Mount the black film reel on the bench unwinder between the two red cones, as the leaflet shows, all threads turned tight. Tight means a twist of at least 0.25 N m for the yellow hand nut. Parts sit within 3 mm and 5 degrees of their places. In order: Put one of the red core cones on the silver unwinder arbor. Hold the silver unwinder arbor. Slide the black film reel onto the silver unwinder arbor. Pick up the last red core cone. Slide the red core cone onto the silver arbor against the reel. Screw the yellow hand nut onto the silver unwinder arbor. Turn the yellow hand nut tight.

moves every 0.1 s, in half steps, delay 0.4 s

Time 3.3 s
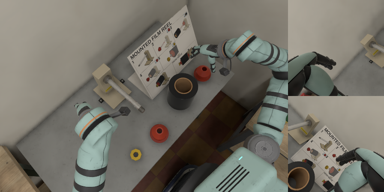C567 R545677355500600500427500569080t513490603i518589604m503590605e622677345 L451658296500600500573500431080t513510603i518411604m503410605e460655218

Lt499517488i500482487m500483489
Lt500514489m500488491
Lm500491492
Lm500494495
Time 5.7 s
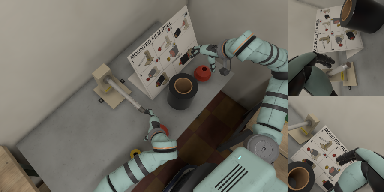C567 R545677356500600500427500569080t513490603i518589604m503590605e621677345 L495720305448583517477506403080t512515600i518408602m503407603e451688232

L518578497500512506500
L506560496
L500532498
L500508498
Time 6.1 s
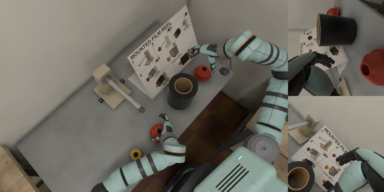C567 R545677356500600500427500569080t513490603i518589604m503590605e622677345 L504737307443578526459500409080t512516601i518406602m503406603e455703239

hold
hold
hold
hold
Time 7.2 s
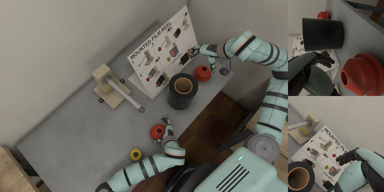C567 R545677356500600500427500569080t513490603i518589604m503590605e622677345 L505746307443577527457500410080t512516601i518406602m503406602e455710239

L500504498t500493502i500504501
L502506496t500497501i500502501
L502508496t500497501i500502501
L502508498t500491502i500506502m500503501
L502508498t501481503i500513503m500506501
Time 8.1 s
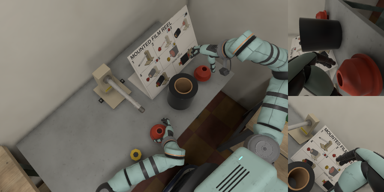C567 R545677356500600500427500569080t513490603i518589604m503590605e622677345 L505749307443577527457500409080t513504604i518414604m503409603e455712238

L500508496m500498500
L500508498t500502499
L500508498
L500508498
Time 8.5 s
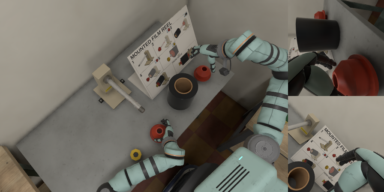C567 R545677356500600500427500569080t513490603i518589604m503590605e622677345 L505752307443577527457500409080t513510603i518410604m503409604e455714238

L502508498498500500500
L502506498
L502506498
L502508498
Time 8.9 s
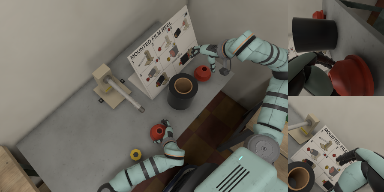C567 R545677356500600500427500569080t513490603i518589604m503590605e622677345 L505754307443577527457500409080t513512602i518409604m503408604e455716238

L500508498
L500508496
L502506496
hold
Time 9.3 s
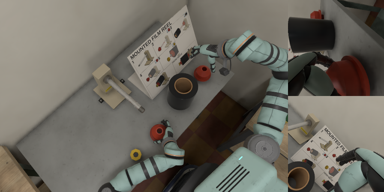C567 R545677356500600500427500569080t513490603i518589604m503590605e622677345 L505756307443577526458499409080t513512602i518409604m503408604e456717238

hold
Li500501500m500501500
Lt500495502i500506502m500507501
Lt500490503i500511502m500512501
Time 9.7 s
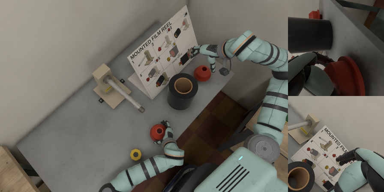C567 R545677356500600500427500569080t513490603i518589604m503590605e622677345 L505758307443578526457499410080t513512602i518409604m503408604e456719238

Lt500490502i500509501
Li500509500m500511500
Lt500499500i500504500m500512500
Lt500497501i500503501m500501500
Lt500482502i500509501m500501500
Lt500468501i500516501m500504500
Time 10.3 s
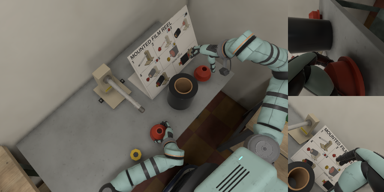C567 R545677356500600500427500569080t513490603i518589604m503590605e622677345 L505758307443578526457499410072t513504604i518419605m503420605e456719238

Lt501464498i499521500m500509499
Lt501468498i499523500m500510499
Lt502469498i499525500m500511499
L500496498
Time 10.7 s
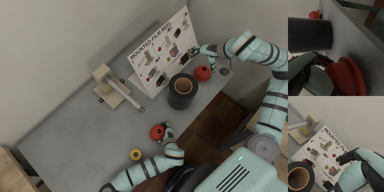C567 R545677356500600500427500569080t513490603i518589604m503590605e622677345 L505758307443578527457500410070t513503605i518419605m503421605e456719238

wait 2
L500490498505506512500
L500484498507512524500
L502478496508518534500
L502474496510522544500
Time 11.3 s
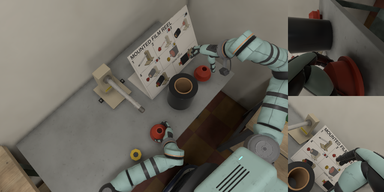C567 R545677356500600500427500569080t513490603i518589604m503590605e622677345 L505758307443578527457499410068t512500605i518418605m503420605e456719238

L502472498512522545500
L500474498512522545500e502470510
L498474496512524547500e500466508
L498474496512524547500e500468506
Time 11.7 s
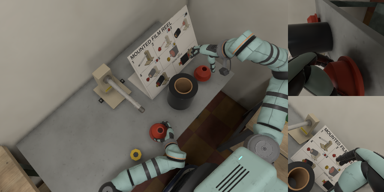C567 R545677356500600500427500569080t513490603i518589604m503590605e622677345 L505755308432563537448494415068t513500605i518418605m503420605e457716240

L498474498512522545500e500468504
L496474498512522545500e500462504
L496474498512522545500
L496474498510522546500
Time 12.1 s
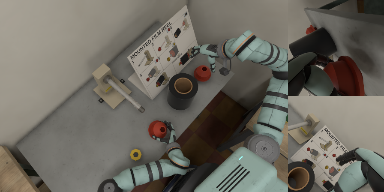C567 R545677356500600500427500569080t513490603i518589604m503590605e622677345 L504748308423531555438482424068t513500605i518418605m503420605e457709242

L494474498510524546500
L494474498512524545500e506448500
L494474498512522545500e508446502
L494472500512522545500e508446500
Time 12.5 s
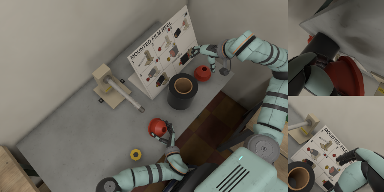C567 R545677356500600500427500569080t513490603i518589604m503590605e622677345 L504742309429498570435465433068t513500605i518418605m503420605e457701242

L492472502512522547500e510444498
L486474505510522544500e514446495
L475480515507514530500e512454495
L467488526505506516500m501512499
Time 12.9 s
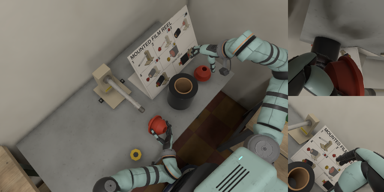C567 R545677356500600500427500569080t513490603i518589604m503590605e622677345 L503735310452466581440446441068t513500605i518418605m503420605e458689242

L477492519
hold
hold
L502494496500500500500
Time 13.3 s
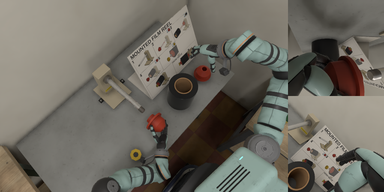C567 R545677356500600500427500569080t513490603i518589604m503590605e622676344 L499732313471452583447436444067t513500605i518420605m503420605e461680241

hold
L498496500
L494496504
L492496506500500498500
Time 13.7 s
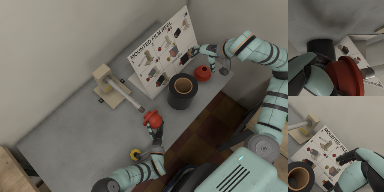C567 R545677356500600500427500569080t513490603i518589604m503590605e622676344 L498731315472451583447436444067t513500605i518420605m504420605e461679241

L492496504
L492496504
L492494504
L492494504
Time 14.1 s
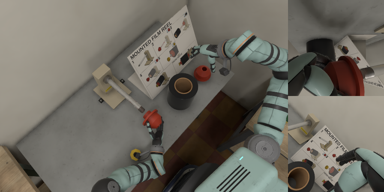C567 R545677356500600500427500569080t513490603i518589604m503590605e622676344 L496731316472452583447436444067t513500605i518420605m504420605e461679241

L492496504
L492496504
L492496504
L492496506
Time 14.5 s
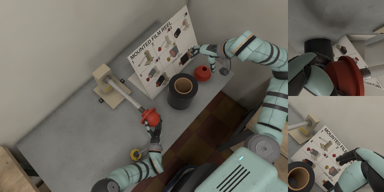C567 R545677356500600500427500569080t513490603i518589604m503590605e622676344 L495731317472452583447436444067t513500605i518420605m504420605e460678240

L492496504
L492496504
L492496504
hold
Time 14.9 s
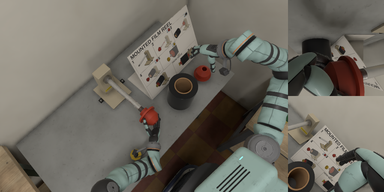C567 R545677356500600500427500569080t513490603i518589604m503590605e622676344 L493731319472452583447436444067t513500605i518420605m504420605e460678240

hold
hold
hold
L486496511e504494504
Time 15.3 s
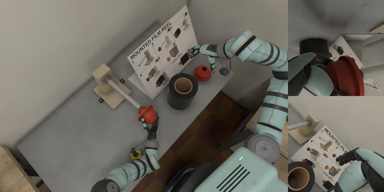C567 R545677356500600500427500569080t513490603i518589604m503590605e622676344 L491731321472452583447436444067t513500605i518420605m504420605e460678240

L471496525e508490506
L456496540
L446494549e494512498
L442496551498500500500e488522497
L440496553e494520502
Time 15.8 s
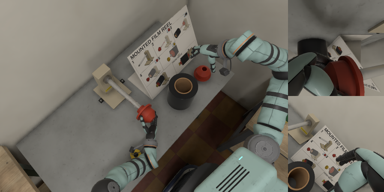C567 R545677356500600500427500569080t513490603i518589604m503590605e622677345 L488731324472452583447436445067t513500605i518420605m504420605e461677241

L440496553e505516512
L442496551e501528512
L442496551e494540508
L440496551e503540516
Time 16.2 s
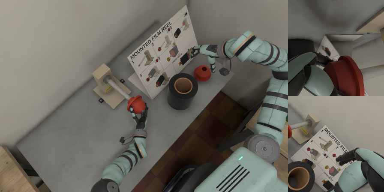C567 R545677356500600500427500569080t513490603i518589604m503590605e622677345 L474731338472452583447436445067t513500605i518420605m504420605e460681241

L440496553e513536523
L444496551e517540527
L454496540e517538525
L467496528e517530521
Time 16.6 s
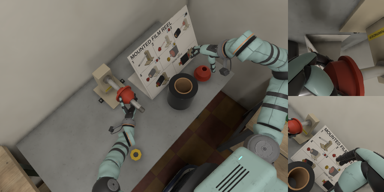C567 R545677356500600500427500569080t513490603i518589604m503590605e622677345 L462731348472452583447436445067t513500605i518420605m504420605e460687243

L481496515
L492496504
L498496500
hold
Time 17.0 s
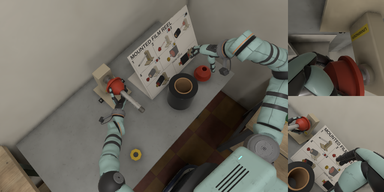C567 R545677356500600500427500569080t513490603i518589604m503590605e622677345 L452731358472452583447436445067t513500605i518420605m504420605e463694248

hold
hold
hold
L502498494t500485501i499512501m500506500
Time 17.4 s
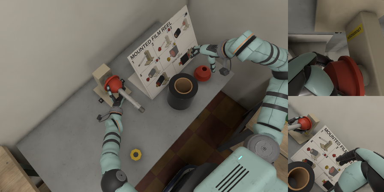C567 R545677356500600500427500569080t513490603i518589604m503590605e622677345 L451731360472452583447436445067t513500605i518420605m504420605e464695249

Lt500499500i500500501m500501500
L502498494t500501500i500499500m500499500
Lt500501500i500498500m500498500
L502498492t500501501i500498500m500498500
L502500490t500502500i500498500m500497500
L507506480t500508498i500493498m500491499
L512514465t500510497i500493498m500491499
L516522449t500508498
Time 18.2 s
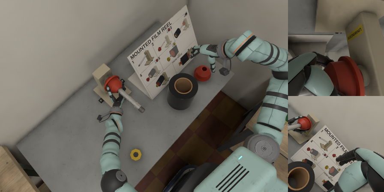C567 R545677356500600500427500569080t513490603i518589604m503590605e622677345 L451732359472452583447436445073t513503605i518417605m503417605e463695248

L519528441
L517524447e483500481
L514518459
L509508478
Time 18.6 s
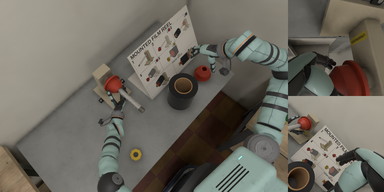C567 R545677356500600500427500569080t513490603i518589604m503590605e622677345 L453736352471452583447436445080t513512603i518409604m503409604e460694244

L502500492
hold
hold
L502496496
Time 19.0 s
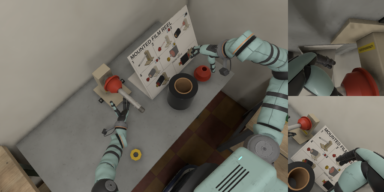C567 R545677356500600500427500569080t513490603i518589604m503590605e622677345 L456740344471452583447436445080t513513602i518409603m503408604e456694241

R502490494 L502490496e496508492
R502480494e502482496 L502478496e491510482
R502470494e504470494 L502468496e495506478
R504462494e504462494 L502460494e501500480
R504454494502500502500e504454492 L502454494e507492482
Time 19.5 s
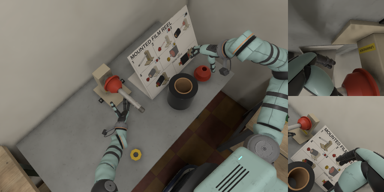C567 R545676356500600500427500569080t513490603i518589604m503590605e622676344 L456739344472452583447436445080t513513602i518409603m503408604e456694240

R502450496e502450492 L502450496e509488484
R500446496e496448492 L502446496e509484484
R498448496e496450494 L500450496502500500500e511480487
R498454496e498454494 L500452498m500502500e514478493
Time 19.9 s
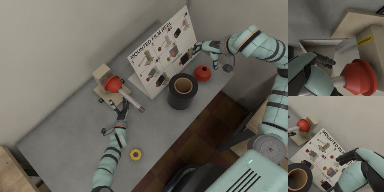C567 R546667355499600501427499569080t513490603i518589604m503590605e624667342 L456730344472452583447436445080t513513602i518409603m503408604e455692234

R502458494e500460494 L500446498i496507503m499506502e514476495
R506460492e500462496 L502438498i495512505m498511503e516474497
R508456490e498460496 L502426498i493516507m497516505e518470499
R507454488e496460496 L504416496i491521509m494518507e518466501
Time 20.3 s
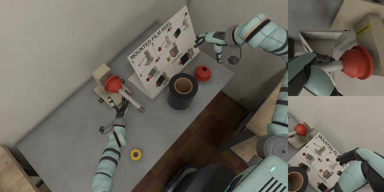C567 R545657356500600500427500569080t513490603i518589604m503590605e624656340 L456723344472453584447434446080t513513602i524399598m506398601e457688231

R507506484e500506504 L507490486502500500500t500501499i488525510m491525510e508506510
R509522480e492532508 Li486530512m488530512e496516510
Li489529509m492526508
L500474494i491526507m495523505
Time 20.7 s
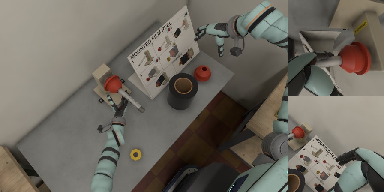C567 R545650357500600500427500569080t513490603i518589604m503590605e625647338 L456720344474454585449432447080t513513602i529392593m513389594e460684229

Lt502500500i491527506m495523504
Lt501500500i491528506m497523504
Lt499500500i492528506m498523504
L502470490t499500500i493528506
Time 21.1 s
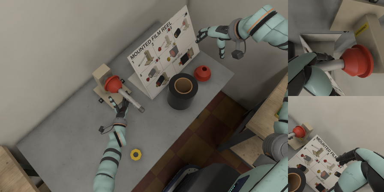C567 R546653356499600500427499569080t513490603i518589604m503590605e625651339 L457723343474455585451431448080t513514601i520402600m503403602e459686229

L501478488i493529506m499523503
L503490486
L501504476i494528505
L496514462m501518501
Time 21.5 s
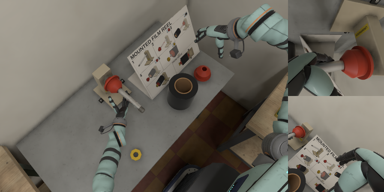C567 R546654356499600500427499569080t513490603i518589604m503590605e625651339 L457724344474455585450430448080t513514602i518405601m502406604e459686229

L481512435i496523503m503515500
L466500412i497518502m505514500
L466486408i501495500e465474438
L476488413i505480497m501491499
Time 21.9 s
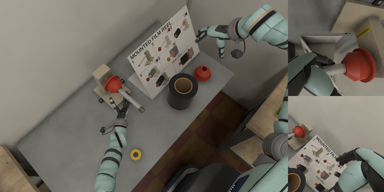C567 R547654356499600500427499569080t513490603i518589604m503590605e625650339 L458728342473453584450432447080t513514602i514414604m498411606e459690229

L486480421i506478496m501487499
L492472420i504484496m501486498
R504496500 L496464414i502492498m501491498
L498460414i501497499m500495499e484460427
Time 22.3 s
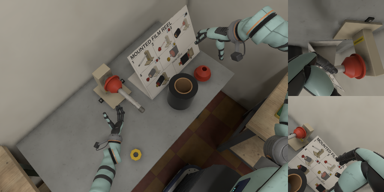C567 R545653354499600501427499569080t513490603i518589604m503590605e625651339 L450727322473453584449433446078t513514602i513424606m503423606e451686214

L499464428e491466440
L500474448e496476458
L501486474
hold
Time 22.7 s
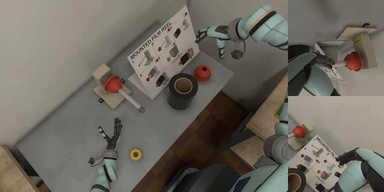C567 R546653355499600500427499569080t513490603i518589604m503590605e625651339 L449719303473454584449433447080t513514602i517408603m504408604e446678197

L502494498
hold
L502496496
Rt500497499i500504498m500502499
